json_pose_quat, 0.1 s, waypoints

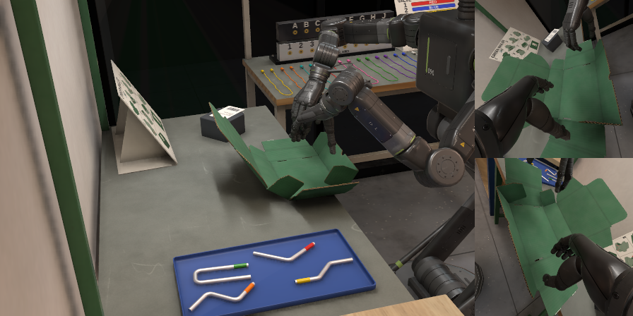R 418 -144 958, -1 -1 -100, 79 61 -2, 50, tips 15 15 124, 21 79 125, 4 79 125, -13 80 122, -27 82 110. L 492 101 1009, 2 -3 -100, -45 89 -4, 96, tips 15 12 123, 21 -106 124, 4 -106 125, -13 -107 121, -28 -102 104. Base. Camera 959 1402 1646, -17 -88 -44, -98 21 -6
{"right": {"position": [0.418, -0.144, 0.958], "rotation": [0.003, -0.443, -0.896, 0.009], "gripper": 0.050, "thumb": [0.015, 0.015, 0.124], "index": [0.021, 0.079, 0.125], "middle": [0.004, 0.079, 0.125], "ring": [-0.013, 0.080, 0.122], "little": [-0.027, 0.082, 0.110]}, "left": {"position": [0.492, 0.101, 1.009], "rotation": [0.007, -0.231, 0.973, -0.019], "gripper": 0.096, "thumb": [0.015, 0.012, 0.123], "index": [0.021, -0.106, 0.124], "middle": [0.004, -0.106, 0.125], "ring": [-0.013, -0.107, 0.121], "little": [-0.028, -0.102, 0.104]}, "base": [0.000, 0.000, 0.000]}

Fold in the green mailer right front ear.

{"right": {"position": [0.403, -0.156, 0.951], "rotation": [0.004, -0.520, -0.854, 0.009], "gripper": 0.049, "thumb": [0.015, 0.014, 0.124]}, "left": {"position": [0.494, 0.083, 1.001], "rotation": [0.005, -0.141, 0.990, -0.015], "thumb": [0.015, 0.013, 0.123], "ring": [-0.013, -0.106, 0.122], "little": [-0.028, -0.104, 0.102]}, "base": [0.001, 0.000, 0.000]}
